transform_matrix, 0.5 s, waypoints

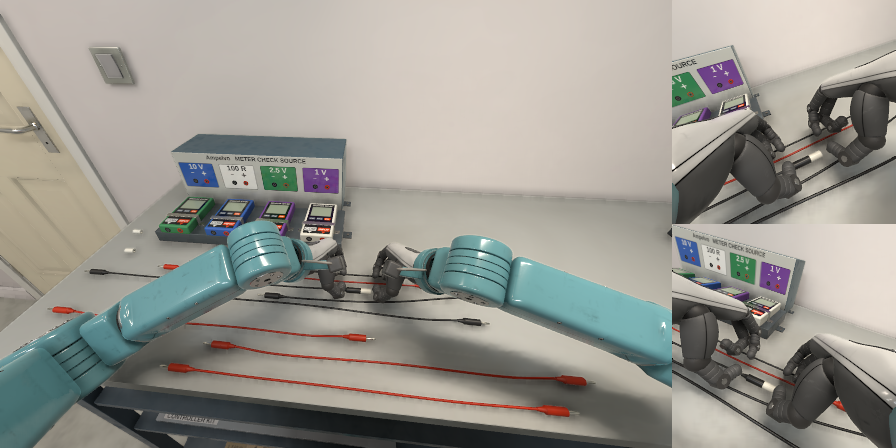R 520 -32 25, 0 46 -89, 100 0 0, 10, tips 18 29 106, 17 65 108, 6 44 74. L 521 26 26, 0 -46 -89, -100 0 0, 10, tips 18 -29 106, 17 -65 108, 6 -44 74. Base. Head 6 38. Camera 193 9 424, 79 8 -61, 10 -100 0
right matrix: -0.004 1.000 -0.003 0.520 0.889 0.005 0.458 -0.032 0.458 -0.001 -0.889 0.025; gripper: 0.010; thumb: 0.018 0.029 0.106; index: 0.017 0.065 0.108; middle: 0.006 0.044 0.074
left matrix: 0.004 -1.000 -0.001 0.521 -0.887 -0.003 -0.461 0.026 0.461 0.003 -0.887 0.026; gripper: 0.010; thumb: 0.018 -0.029 0.106; index: 0.017 -0.065 0.108; middle: 0.006 -0.044 0.074
base: 0.000 0.000 0.000
head: 0.100 0.659

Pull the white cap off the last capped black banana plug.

right matrix: -0.004 1.000 -0.004 0.521 0.887 0.005 0.462 -0.025 0.462 -0.001 -0.887 0.016; index: 0.017 0.064 0.108
left matrix: 0.005 -1.000 -0.001 0.521 -0.887 -0.003 -0.461 0.020 0.461 0.003 -0.887 0.016; middle: 0.006 -0.043 0.073
